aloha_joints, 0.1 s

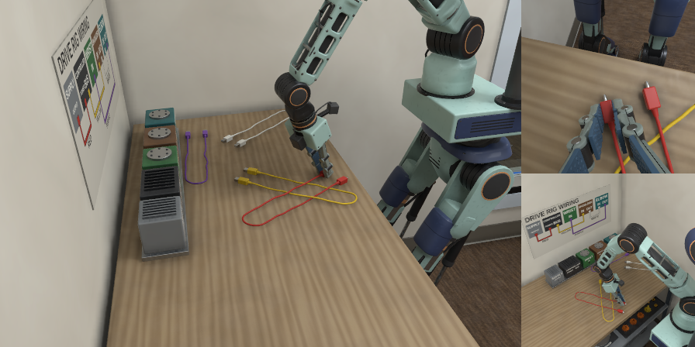R joints -26 46 -15 106 5 53 160, 389 59 24, -37 -21 -91, -49 87 0, 15. Torso joints 384. Base. Camera 736 1088 649, -14 -85 -51, -98 19 -3
[-0.453, 0.804, -0.259, 1.858, 0.086, 0.920, 2.797, 0.11, 0.384, 0.000, 0.000, 0.000]

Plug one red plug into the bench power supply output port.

[-0.454, 0.802, -0.260, 1.859, 0.086, 0.921, 2.798, 0.00, 0.384, 0.000, 0.000, 0.000]
